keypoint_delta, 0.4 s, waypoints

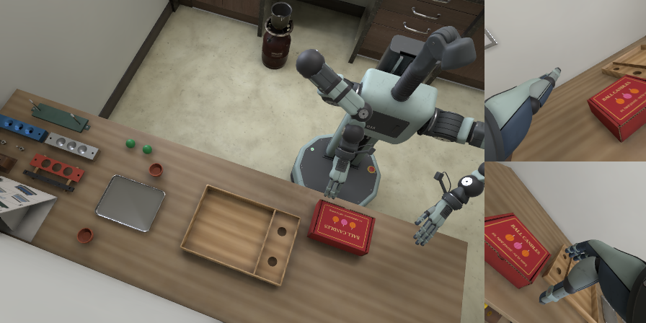R 349 1137 407, -6 98 -16, -33 -17 -93, 81, tips 13 -10 103, 18 89 104, 3 89 105, -11 90 102. L 606 1137 282, -53 85 -1, 39 25 88, 25, tips 46 -87 62, 23 -120 81, 4 -129 86, -15 -122 82. Base. Camera 1354, 2 92 40, 100 -2 0

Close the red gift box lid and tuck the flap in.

done
